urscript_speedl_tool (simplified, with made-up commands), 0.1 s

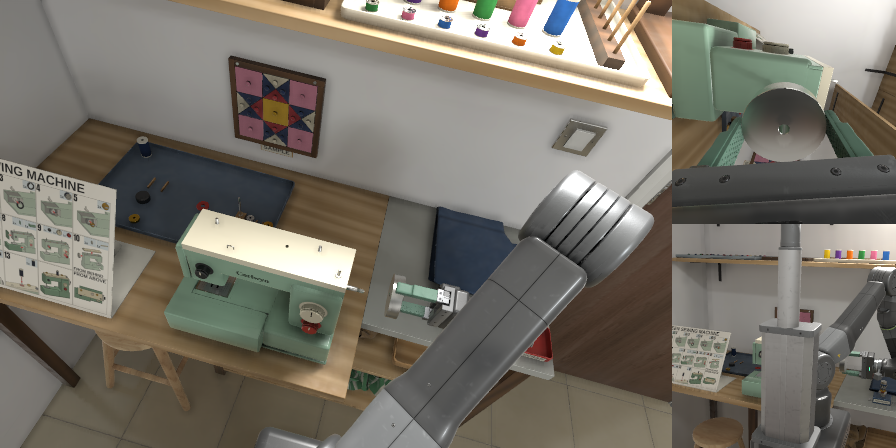R 205 688 399, -97 2 22, -7 -98 -20, 83. Base. Camera 892, 9 77 63, 99 -12 0

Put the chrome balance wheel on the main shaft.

speedl(in_tool([0.019, 0.007, 0.054, -0.05, -0.05, 0.10]), a=5)
rq_move(87)
set_base([0.000, 0.000, 0.00])
